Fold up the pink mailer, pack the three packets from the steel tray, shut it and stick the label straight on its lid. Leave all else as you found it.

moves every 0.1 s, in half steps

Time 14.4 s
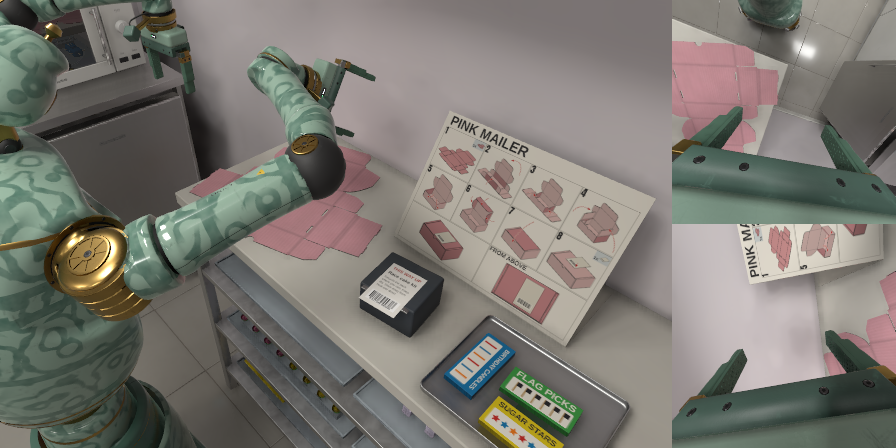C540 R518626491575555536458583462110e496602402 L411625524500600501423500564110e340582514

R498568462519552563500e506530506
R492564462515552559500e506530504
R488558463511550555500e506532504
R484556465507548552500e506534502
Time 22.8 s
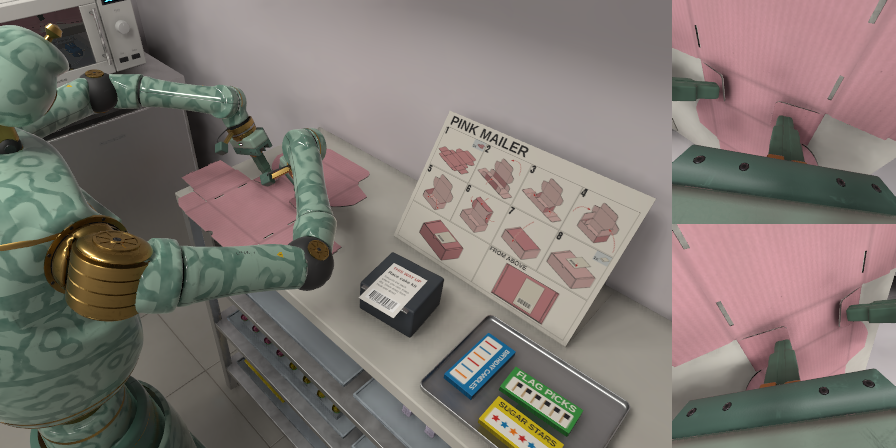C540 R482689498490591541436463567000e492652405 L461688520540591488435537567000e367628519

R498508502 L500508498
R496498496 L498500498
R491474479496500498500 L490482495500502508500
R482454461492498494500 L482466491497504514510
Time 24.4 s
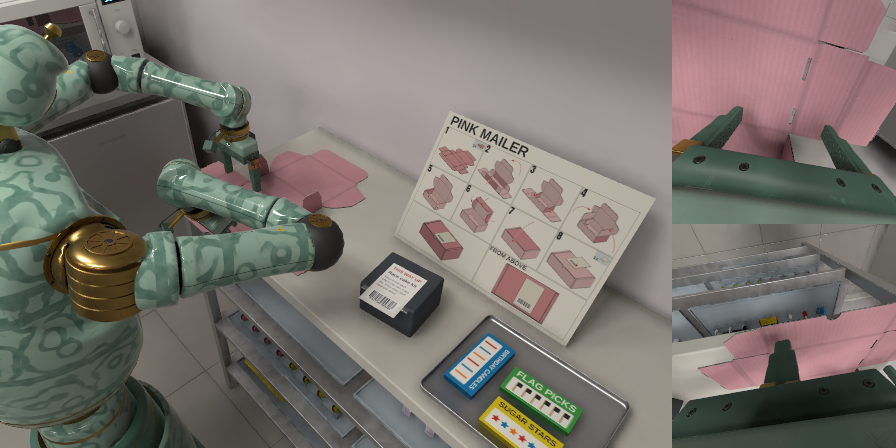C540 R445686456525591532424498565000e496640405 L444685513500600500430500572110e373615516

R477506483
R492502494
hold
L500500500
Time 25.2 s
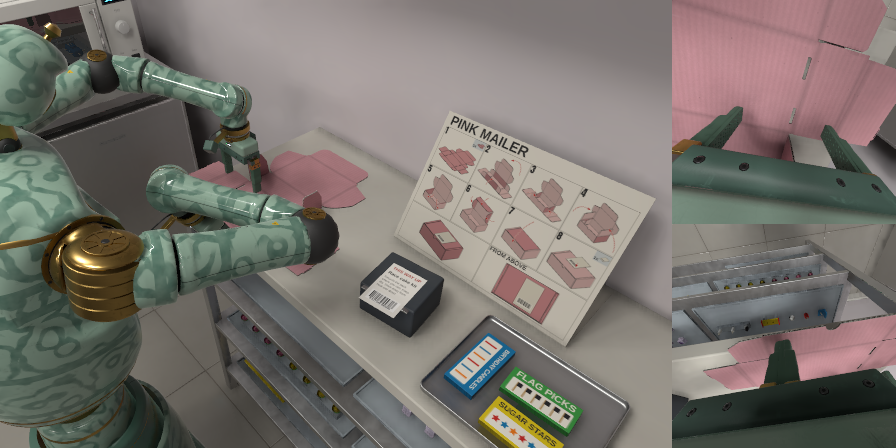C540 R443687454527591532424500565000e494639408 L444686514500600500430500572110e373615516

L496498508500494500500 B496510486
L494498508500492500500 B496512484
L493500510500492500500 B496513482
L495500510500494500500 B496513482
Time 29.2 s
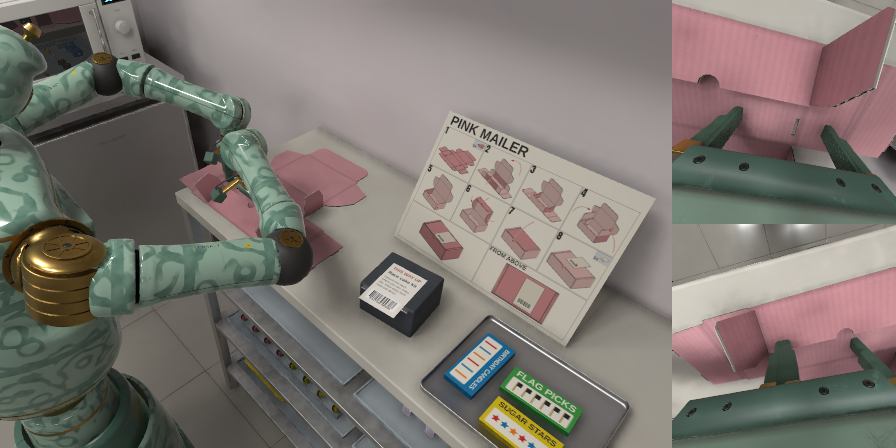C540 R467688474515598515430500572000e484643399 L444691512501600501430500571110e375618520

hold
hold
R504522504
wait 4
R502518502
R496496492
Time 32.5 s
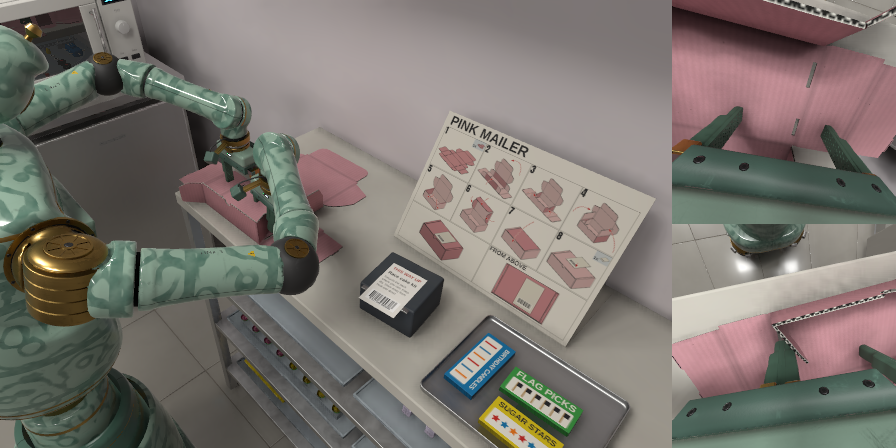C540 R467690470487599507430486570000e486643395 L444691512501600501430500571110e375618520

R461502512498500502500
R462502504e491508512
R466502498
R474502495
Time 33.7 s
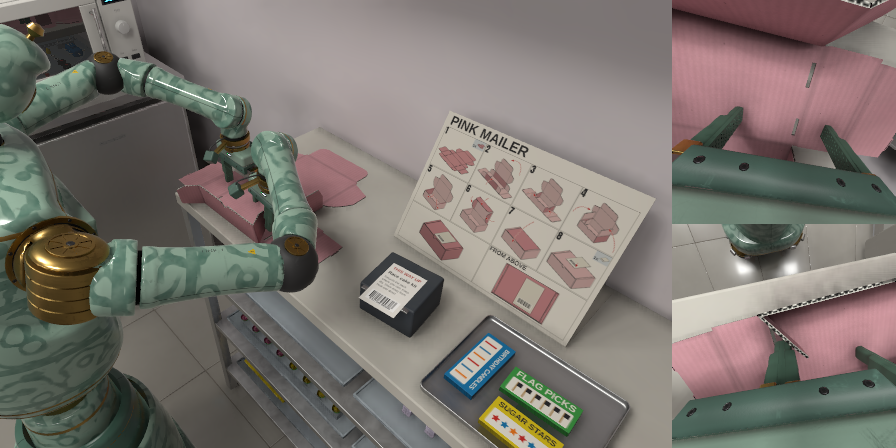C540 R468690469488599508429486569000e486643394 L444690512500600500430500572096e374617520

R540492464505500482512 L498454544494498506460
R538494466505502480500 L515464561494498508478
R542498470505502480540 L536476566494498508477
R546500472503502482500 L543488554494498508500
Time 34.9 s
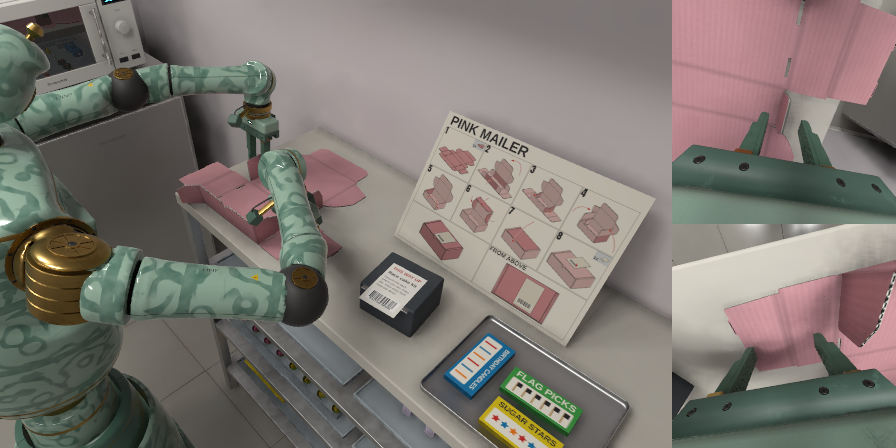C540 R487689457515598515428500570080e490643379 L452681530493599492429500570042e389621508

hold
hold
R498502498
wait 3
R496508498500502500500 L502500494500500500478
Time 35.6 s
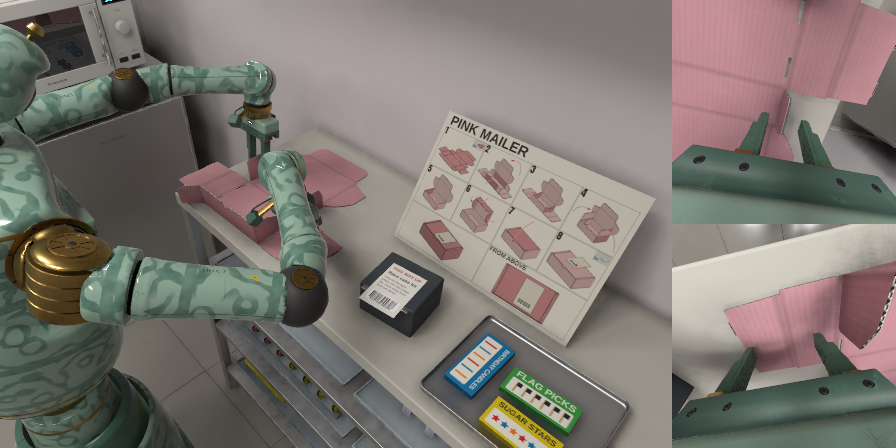C540 R487689457515598515428500570080e490643378 L453681530493599492429500570042e389621508

R494516496 L507500488500500500460
R496520496 L505500490500502500475
R500520498
L500498500500500500500
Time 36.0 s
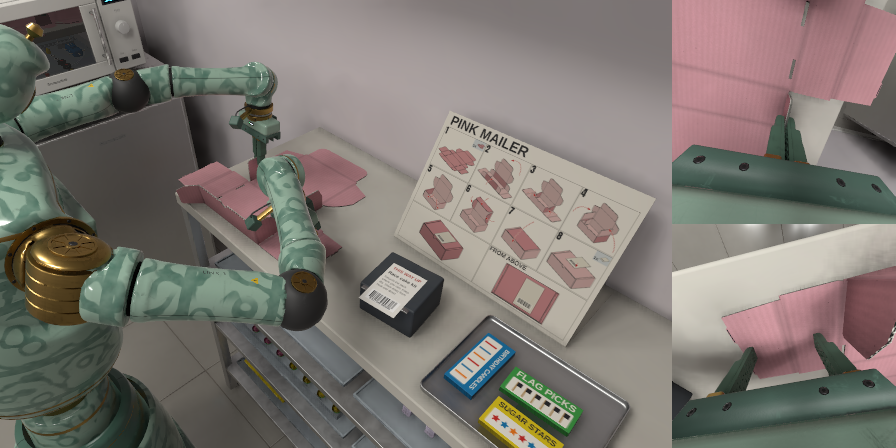C540 R486692457515598515429501570080e490645378 L453681528493599493429500571002e390622507

R500514500 L500500500502500498500
R500514506 L500498504508500492500
R501514512 L498492508515500485500
R503514518 L495492512521500477500e439460555
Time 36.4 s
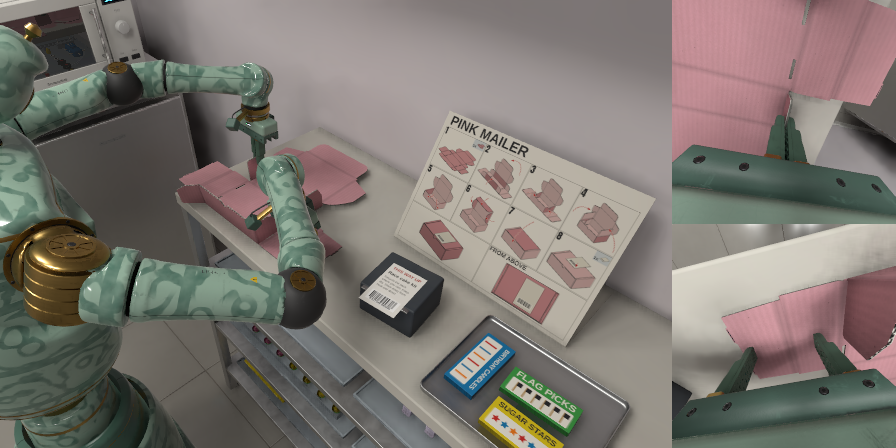C540 R486692458515598514429501570080e489645379 L453681528498600499429500570002e384619512

R503514520 L493492512525500473500
R505514520 L493492512527500473500
R505514522 L493492512527500473500
R505514522 L493494512527500473500
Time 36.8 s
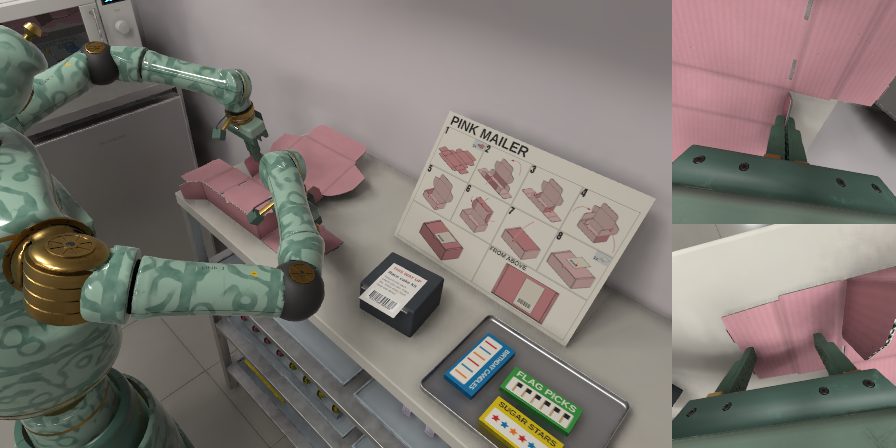C540 R487692461515598514429501570080e489645383 L452679530515598515429500570002e371611521

R505514520 L491496510527500473500
R505514518 L492496508527500473500
R503514516 L492498504527500473500
L490500499527500473500
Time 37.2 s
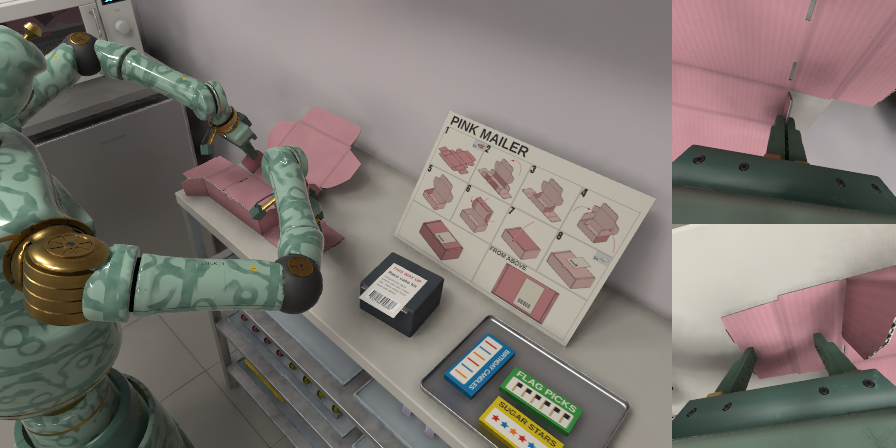C540 R488692465515598514429501570080e488645386 L449678531535586536429500570002e363608525

R502510504 L488502493525502475500
R502494502 L487508489523500479500e490506505
R504476500504500502468 L485512487517500485500
R513472487511498513500 L483520483508500492500
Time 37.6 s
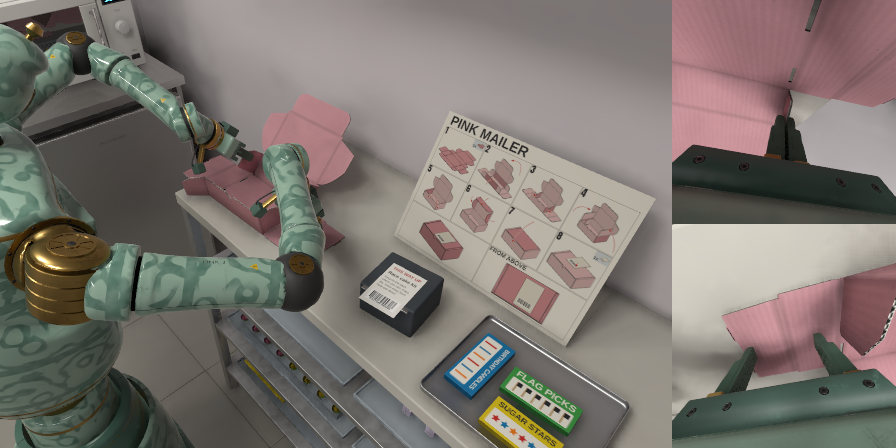C540 R488690466514598515429500570080e488644386 L447677529550571550429500570002e359609527

R523478473519498521460 L477528479
R532486466523498525465 L475538475
R532490468523496527460 L475548477
R532494470523496527500 L477554479
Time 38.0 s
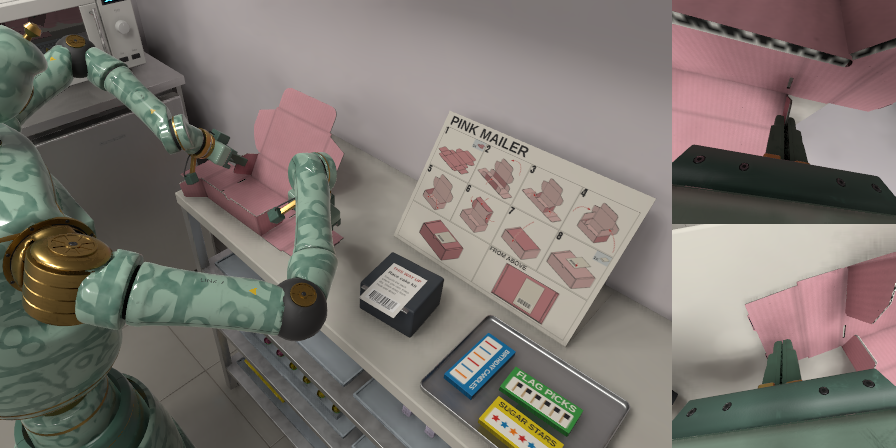C540 R494687459497596529429477567000e490645372 L443679525552567553428500570003e358611528

R534498470523496527500 L481556483
R534506470523496527500 L483558485
R533510474521496525500 L490548493
R523508485513498515500 L496536500
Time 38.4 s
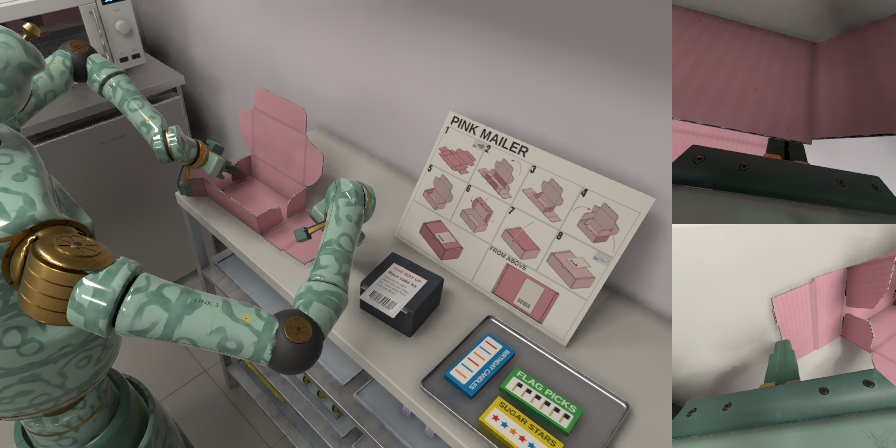C540 R500687452477587544434453559000e489649361 L440684521552568552429500570003e358614528

hold
hold
hold
L500516504
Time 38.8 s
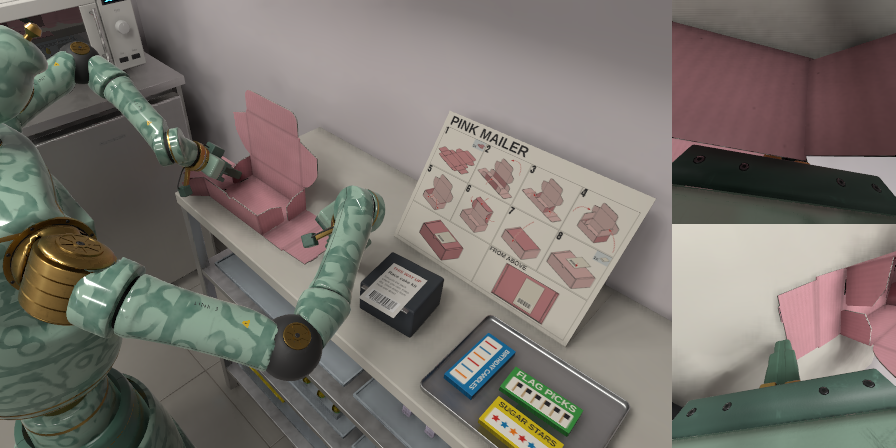C540 R501687451476585546435451558000e488649360 L440686521552568552429500571003e358615528

hold
hold
R502502504
hold
R502500502
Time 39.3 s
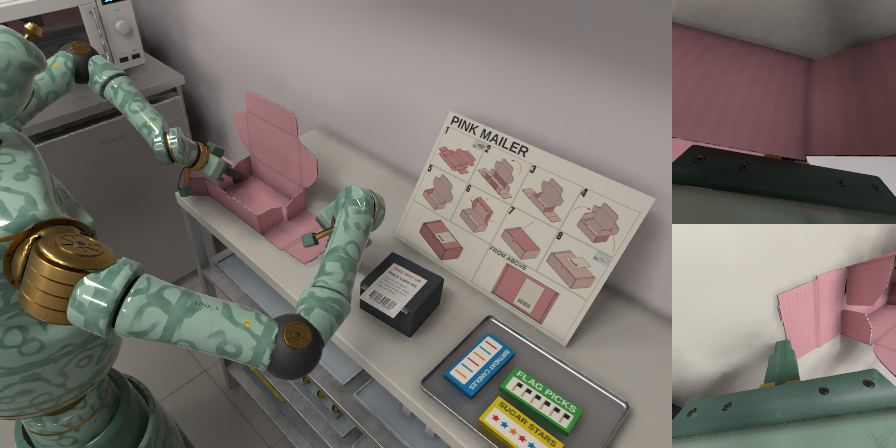C540 R501688451476586546435451558000e488649360 L440686521551569551429500571003e358615528

hold
hold
R500502500 L500514506492500502500
R498502498 L498512506488500497500
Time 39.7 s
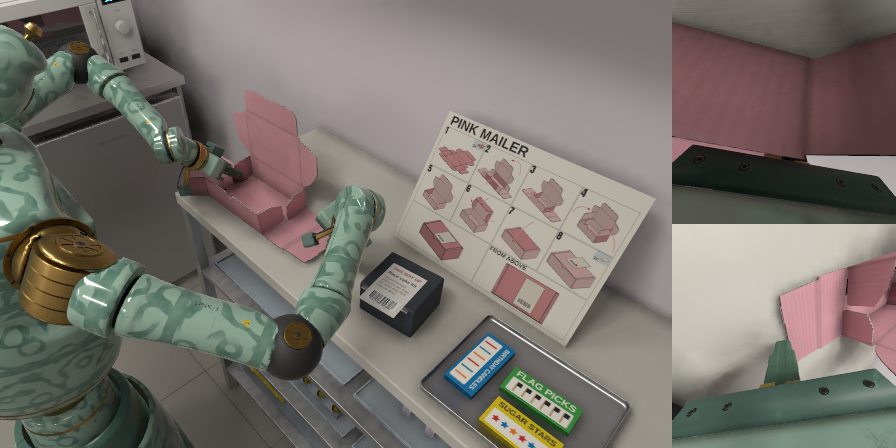C540 R501688451476586546435451558000e488649360 L440686521553569550430503571003e357615528

R496500496 L498512506486500495500e482504507
R494500498 L498512504486498495500
R492502504 L498512504490498497500
R489504511
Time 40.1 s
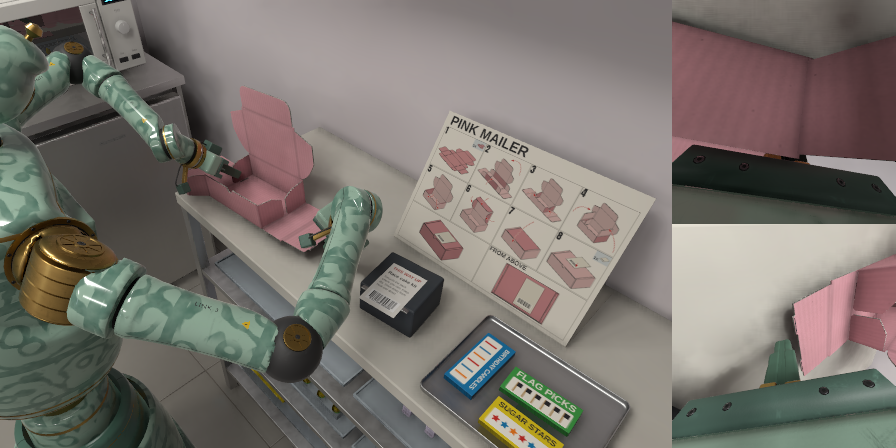C540 R500688451476586546435451558000e488649359 L440686522556569546430510571003e353615530

R483504517
R481502517
R487494513 L500512502502498508500
R491486510 L502512502505498512500
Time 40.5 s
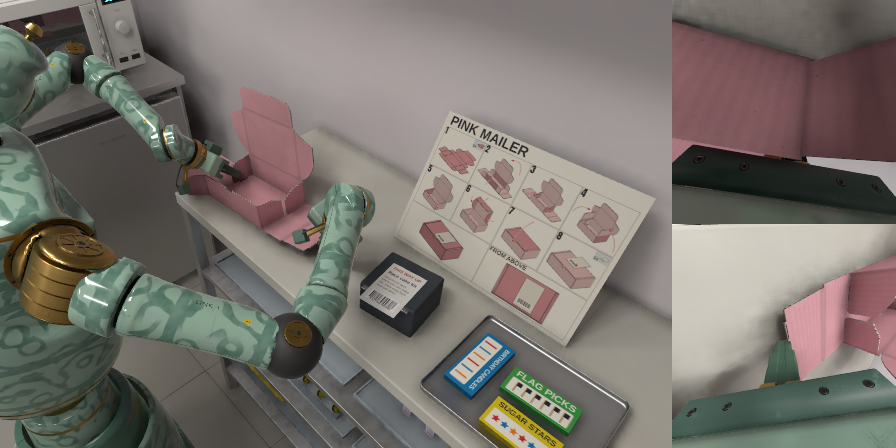C540 R497687454476586546435451558000e488650361 L440686522554569548429507570003e354615529

R489480511 L502512500505500514500
R487474515 L502512500505502512500
R481460521
R475448527
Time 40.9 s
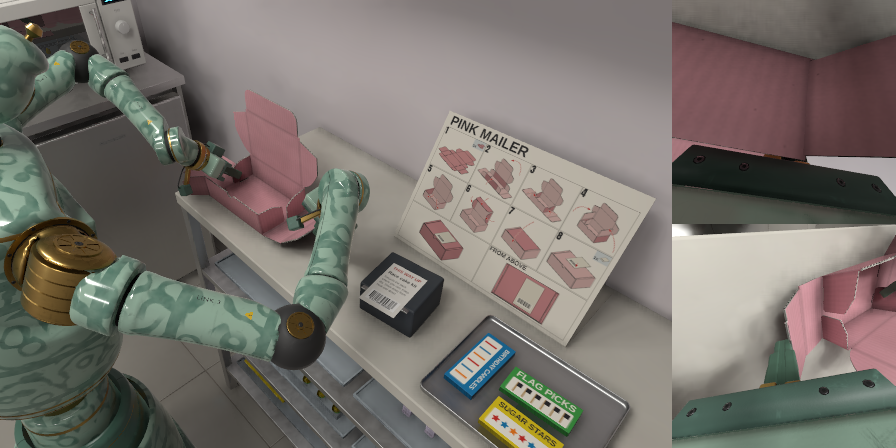C540 R494680457476586546435451558000e489647363 L440686522551569551429500571003e358614528

R466444532
R462448536
R464458534500500498500
R470470528502502492500 L500512502498500504500
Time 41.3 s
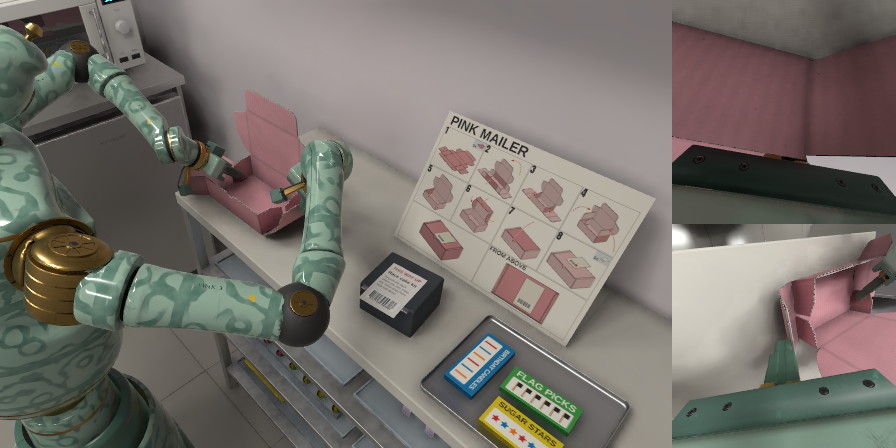C540 R487670464478586546435452559000e491643369 L440686522551569551429500571003e358614528

R473478525505502490500
R473480525505502490500
R473486527499502490500
R473490527493502490500
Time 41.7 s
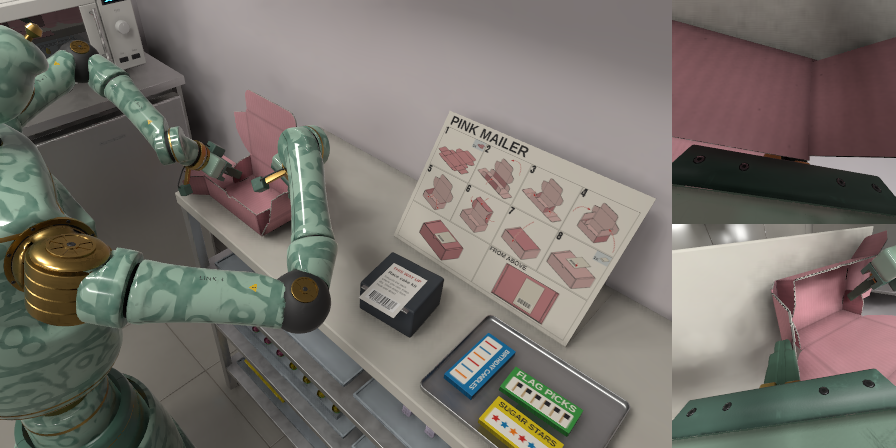C540 R482666468485587548432456559000e491641374 L440686522551569551429500571003e358614528

R475492527491502489500
R474494529491502489500
R470498532487502485500
R466504534483504481510
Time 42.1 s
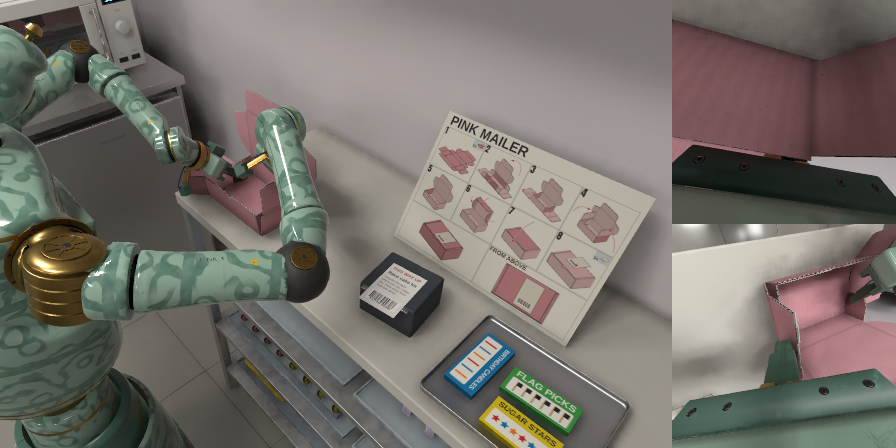C540 R476665474493591541430467563000e491636384 L440686522551569551429500571003e358614528

R470512530483504481500e484482565
R479520521483504481520
R489530509483504483500
R500534502483502483520
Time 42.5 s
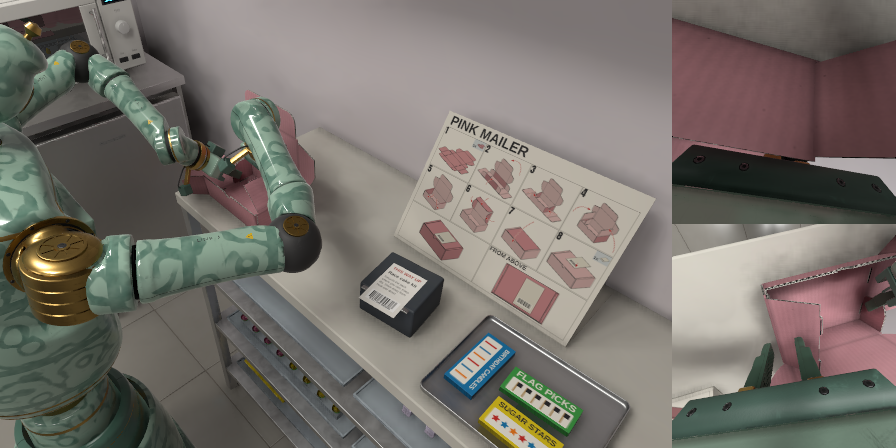C540 R471670479510596527428488569044e487632396 L440686522551569551429500571003e358614528

R506536496483502483500
R506532496487502483500
R504532502497502486500
R501534510509502484492
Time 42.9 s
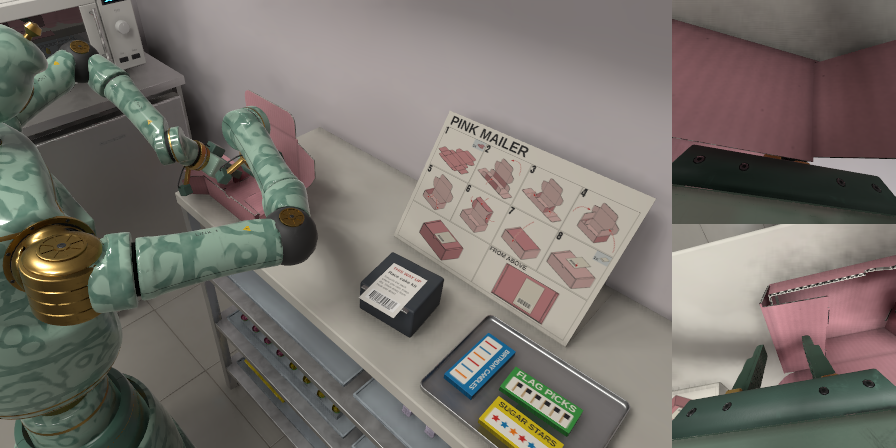C540 R472676478520596521429499570050e486632400 L440686522551569551429500571003e358614528

R501534512515502483500
R505538510517500483492
R511536513519500481500
R513534511521500479494
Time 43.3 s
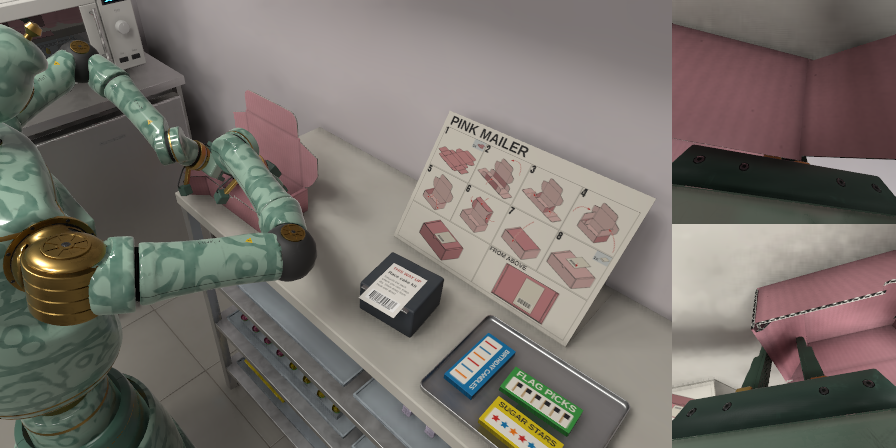C540 R473683481534588534429500570029e485639398 L440686522551569551429500571003e358614528

R516534509521500479500
R516532509519500481490
R518516505513500487500
R516512505504500496490
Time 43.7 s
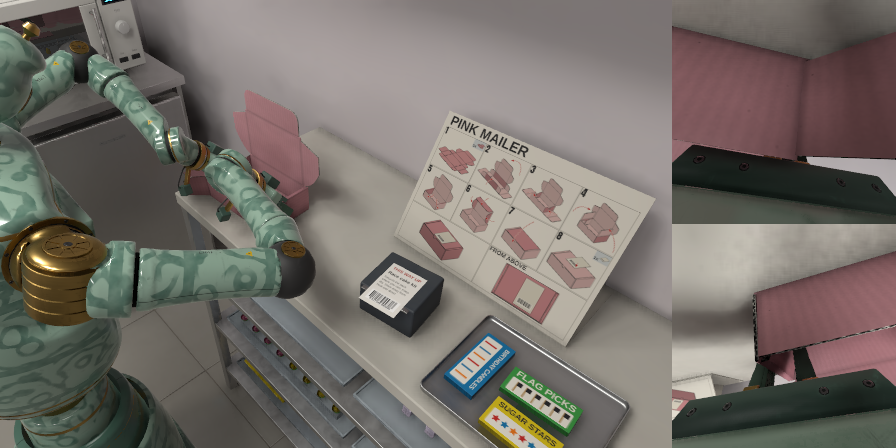C540 R475686483543578545428499569022e485645395 L440686522551569551429500571003e358614528

R518510503498502500490
R516508501496502498490 L500510498
R512508499496504498490
R510508499496504498490
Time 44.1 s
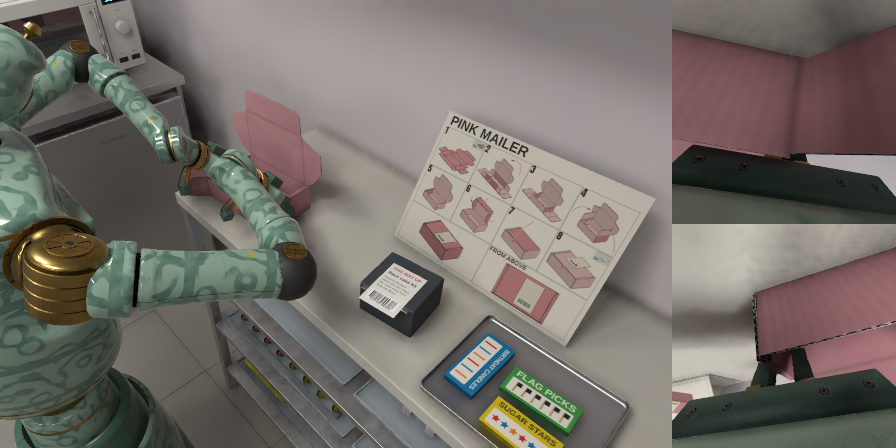C540 R476686483542578546428498569019e485645393 L440686522551569551429500570003e358614528

hold
R508508498
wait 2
R502500500500500500500
hold
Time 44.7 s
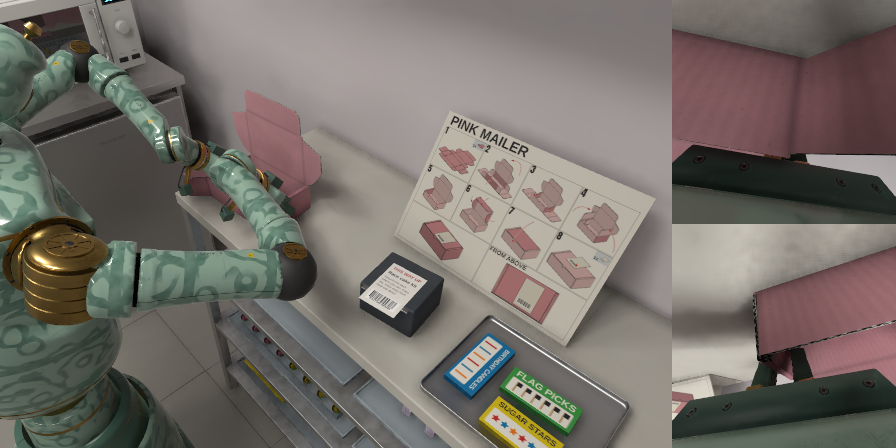C540 R476686483542578546428498569018e486646393 L440686522551569551429500570003e358614528

hold
hold
R500502502498500500510
hold
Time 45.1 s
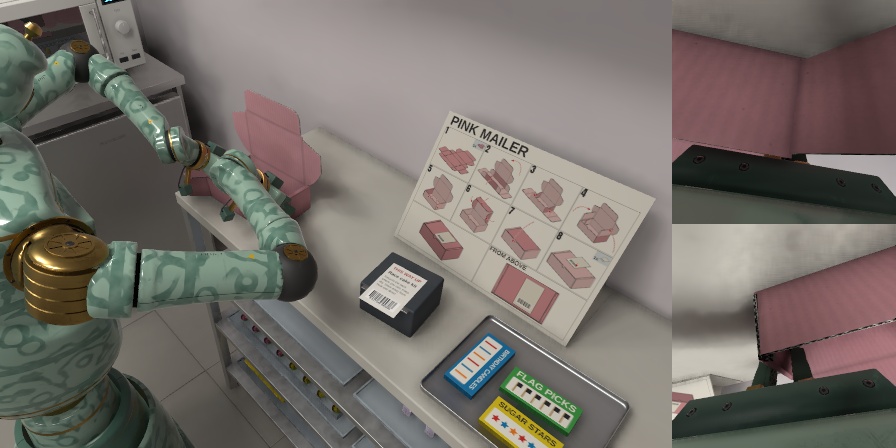C540 R476686483541578546428497569018e486646393 L440686522550570551429500570003e358614528

R504500502498498498500
R514496505496496496500
R518492507496494498500
R510494507498496498490
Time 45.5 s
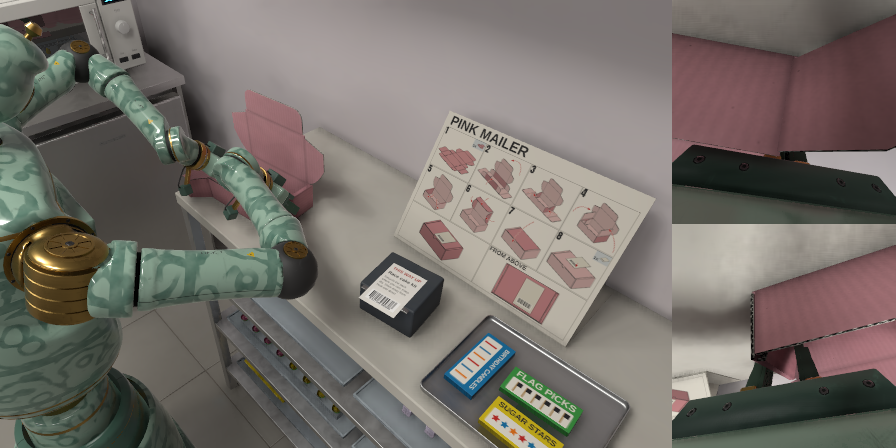C540 R478685484541579546426499568027e486645394 L440686522551570551429500571003e358614528

hold
hold
R500500500500500500490
R500500500500500500490
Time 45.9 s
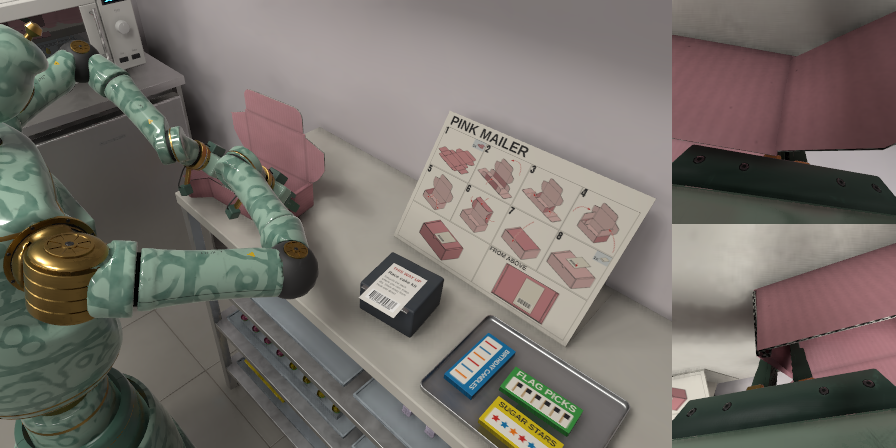C540 R479684484541578547425500566016e486644393 L440686522551570551429500570003e358614528

R500504500498500500492
R500502500498500500492
R498502502498502500493
R498502502498502498493
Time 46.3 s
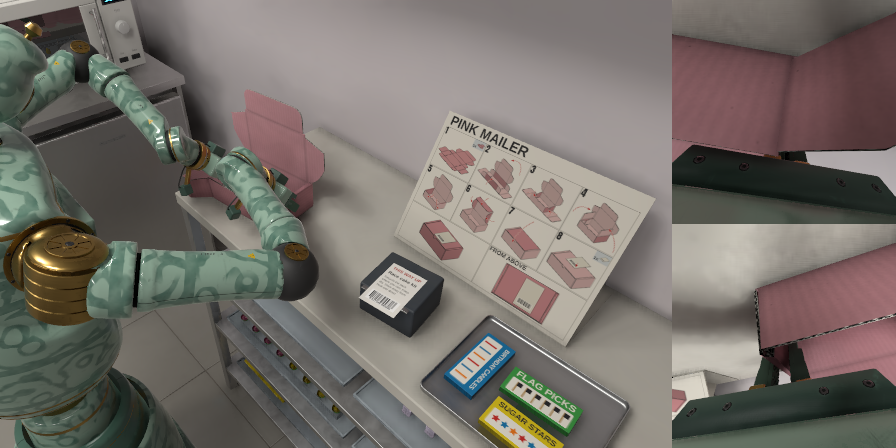C540 R479684484540578547425499566014e486645393 L440686522551570551429500570003e358614528

R500502502498502498493
R500502502498500500493
hold
hold
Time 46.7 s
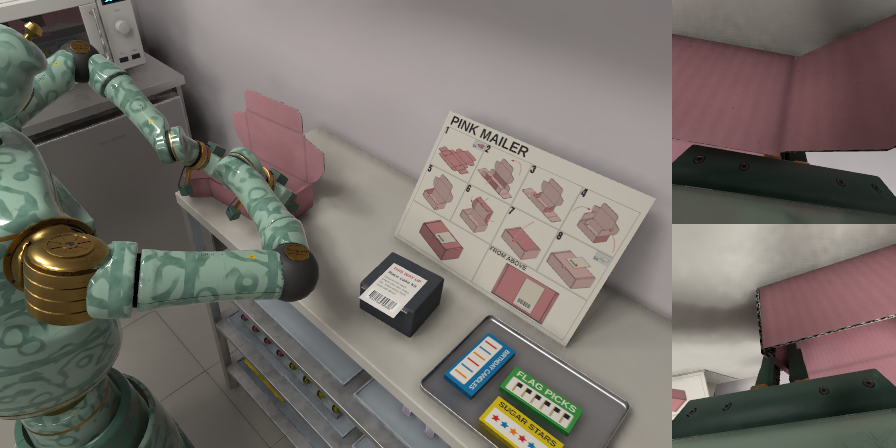C540 R479685484540578547425499566011e486645392 L440686522550570551429500570003e358614528

R498502504498502500500
hold
hold
R500504502498498500510 L498516498
R502504502498494500505 L500522498
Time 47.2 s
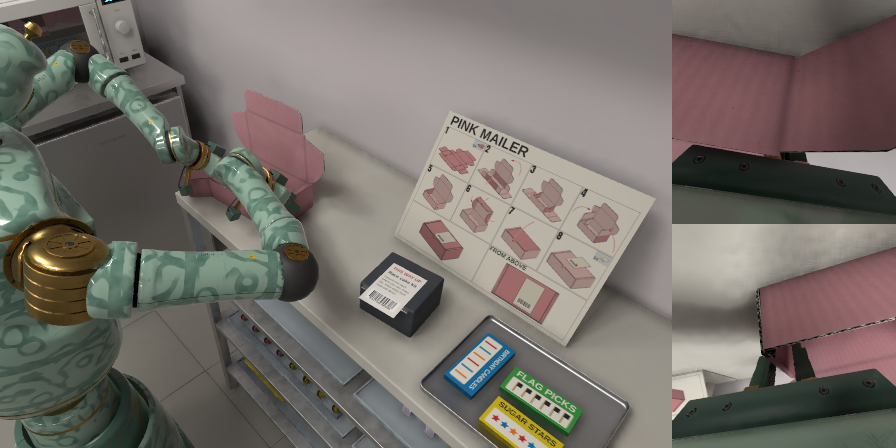C540 R478685484540578547424499565022e486645392 L440686522551569551429500570003e358614528

R504502500498494500500
R504500500 L498524498
R508502508
R511500515
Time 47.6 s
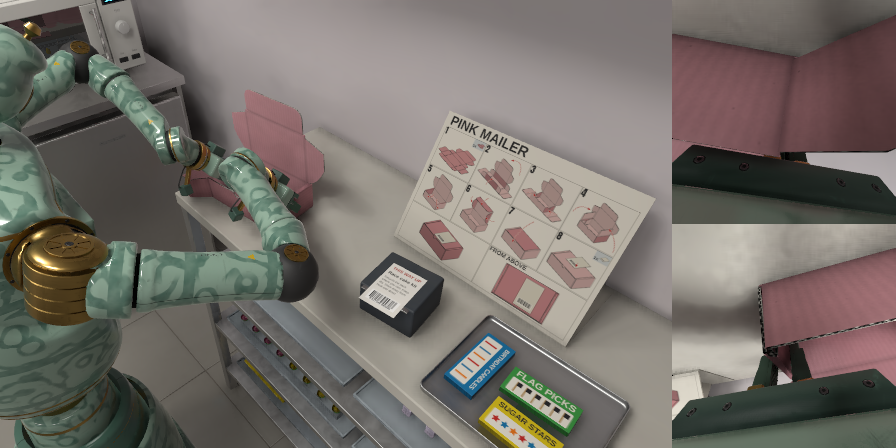C540 R480685485539579548422500563016e486645392 L440686522551569551429500570003e358614528

R513500517
R513500517500500500484
R509498511
R504496504
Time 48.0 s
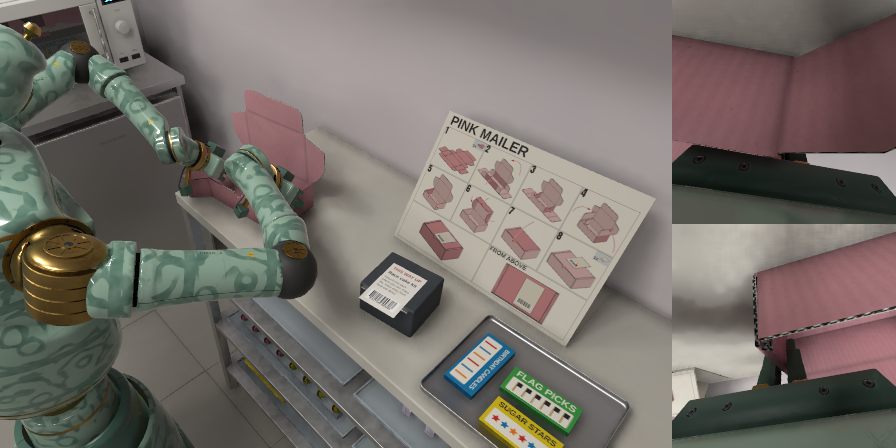C540 R482685487539579547422501563009e486645394 L440686522551569552429500570003e358614528

R500496504
hold
hold
R502502502500500500500
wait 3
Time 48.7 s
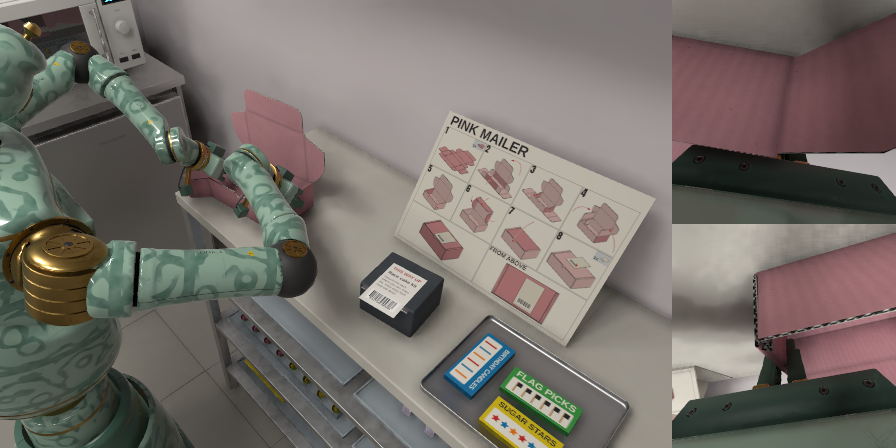C540 R482685487540579547422502563009e486644394 L440686522551569552429500570003e358614528

R500500502500500500509
hold
hold
R500508502502500502500
